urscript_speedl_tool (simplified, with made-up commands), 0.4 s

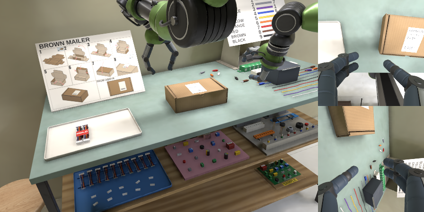R 312 294 806, -22 56 80, -14 -83 54, 49, tips 0 -34 145, 12 32 147, -12 33 147. L -14 259 779, 0 100 0, 97 0 26, 49, tips 0 34 146, 12 -32 147, -12 -32 147. Base. Camera 443, -4 47 88, 100 8 0

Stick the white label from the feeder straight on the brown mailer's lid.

right: speedl(in_tool([-0.035, -0.003, -0.057, 0.00, 0.00, 0.00]), a=5)
right: rq_move(153)
right: set_thumb([0.000, 0.000, 0.000])
right: set_index([0.000, 0.000, 0.000])
right: set_middle([0.000, 0.000, 0.000])
left: speedl(in_tool([-0.051, -0.033, -0.029, 0.00, 0.00, 0.00]), a=5)
left: rq_move(156)
left: set_thumb([0.000, 0.000, 0.000])
left: set_index([0.000, 0.000, 0.000])
left: set_middle([0.000, 0.000, 0.000])
set_base([0.000, 0.000, 0.000])
